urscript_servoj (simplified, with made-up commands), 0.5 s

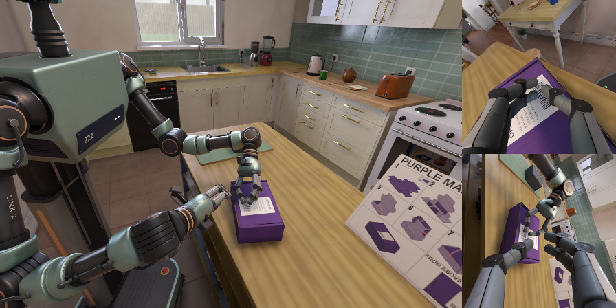R joints 2 23 119 79 -71 -26, 492 -116 1051, 39 85 -35, 48 14 87, 16, tips 0 -17 146, 12 16 147, -12 16 146. L joints 30 -6 74 50 -98 -18, 566 -1 950, -2 -82 -58, -86 31 -40, 4, tips 0 12 146, 12 -10 147, -12 -8 146. Torso joints 752. Base. Camera 555 -568 1473, -7 85 -52, 99 10 3
right: servoj([0.0394, 0.4055, 2.0721, 1.3765, -1.2362, -0.4509])
right: rq_move(223)
right: set_thumb([0.000, -0.017, 0.146])
right: set_index([0.012, 0.016, 0.147])
right: set_middle([-0.012, 0.016, 0.146])
left: servoj([0.5212, -0.1072, 1.2906, 0.8757, -1.7069, -0.3190])
left: rq_move(247)
left: set_thumb([0.000, 0.012, 0.146])
left: set_index([0.012, -0.010, 0.147])
left: set_middle([-0.012, -0.008, 0.146])
set_torso([0.752])
set_base([0.000, 0.000, 0.0000])

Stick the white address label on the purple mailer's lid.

right: servoj([0.0371, 0.4068, 2.0743, 1.3771, -1.2348, -0.4508])
right: rq_move(222)
right: set_thumb([0.000, -0.018, 0.145])
right: set_middle([-0.012, 0.015, 0.146])
left: servoj([0.5287, -0.1084, 1.3170, 0.8786, -1.7288, -0.2908])
left: set_thumb([0.000, 0.011, 0.146])
left: set_middle([-0.012, -0.010, 0.146])
set_base([0.000, 0.000, -0.0002])
